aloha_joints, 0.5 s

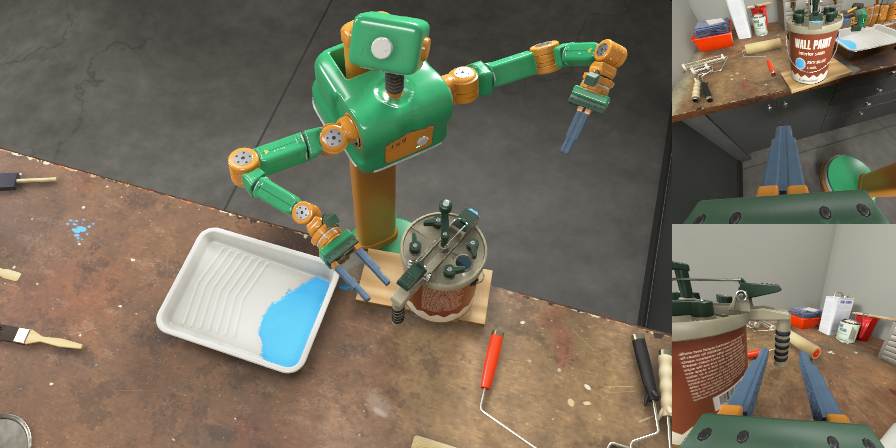R joints 58 99 -54 126 -146 15 63, 470 -265 171, 96 26 -12, 26 -97 -1, 44. L joints 102 85 -62 81 -50 95 -43, 361 283 185, 45 -67 -59, -83 -56 0, 0. Torso joints 715. Camera 1051 -520 1492, -49 16 -85, 42 90 -7
[1.783, 1.491, -1.074, 1.421, -0.874, 1.662, -0.747, 0.00, 1.021, 1.735, -0.951, 2.207, -2.546, 0.269, 1.107, 0.55, 0.715]

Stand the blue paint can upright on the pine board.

done
